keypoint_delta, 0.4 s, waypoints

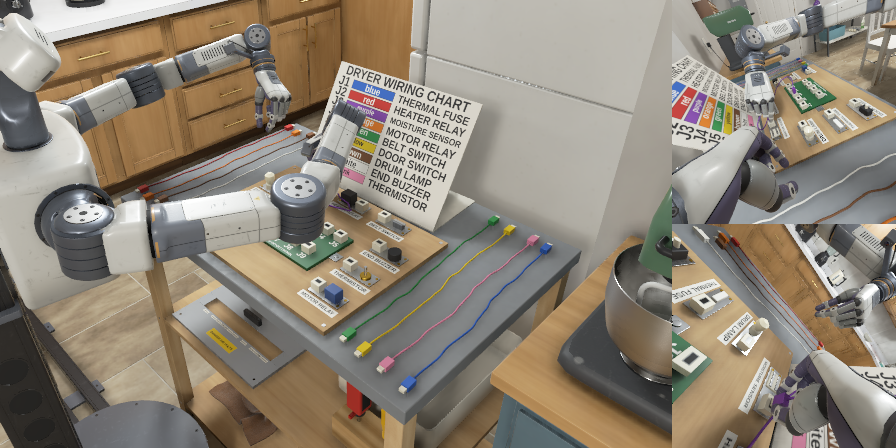R -45 729 1267, 13 98 16, -67 -3 74, 4, tips 15 31 124, 17 56 126, 6 44 66, -10 42 59, -21 41 53. L -198 665 1419, -24 94 -24, -70 0 71, 10, tips 15 -29 125, 15 -65 125, 7 -43 74, -10 -40 66, -22 -40 59. Base. Camera 789, -1 57 82, 100 2 0

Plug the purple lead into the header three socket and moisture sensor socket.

R500501499498500503504500497t501506499i501493498m500500499r500501499l500500500 L500500499496500504503501498t500501499i500500500m500499499r500500500l500500500 B500499500
